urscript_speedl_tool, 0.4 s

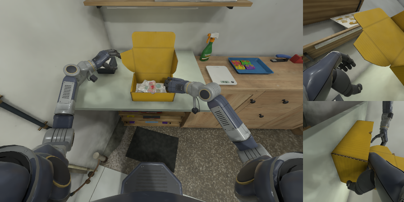R 124 457 456, 1 57 82, -100 -1 2, 29, tips 15 25 124, 21 69 125, 4 69 125, -13 70 122, -28 71 109. L -205 377 573, 52 64 56, -43 77 -48, 52, tips 15 -13 124, 21 -80 126, 4 -80 125, -13 -80 122, -28 -83 109. Base. Camera 506, 0 80 60, 100 0 0

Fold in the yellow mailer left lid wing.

speedl(in_tool([-0.001, -0.002, 0.001, 0.00, 0.00, 0.00]), a=5) # right
rq_move(178) # right
set_thumb([0.000, 0.000, 0.000]) # right
set_index([0.000, 0.000, 0.000]) # right
set_middle([0.000, 0.000, 0.000]) # right
set_ring([0.000, 0.000, 0.000]) # right
set_little([0.000, 0.000, 0.000]) # right
speedl(in_tool([0.005, 0.001, -0.004, 0.00, 0.00, 0.00]), a=5) # left
rq_move(117) # left
set_thumb([0.000, 0.000, 0.000]) # left
set_index([0.000, 0.000, 0.000]) # left
set_middle([0.000, 0.000, 0.000]) # left
set_ring([0.000, 0.000, 0.000]) # left
set_little([0.000, 0.000, 0.000]) # left
set_base([0.000, 0.000, 0.000])
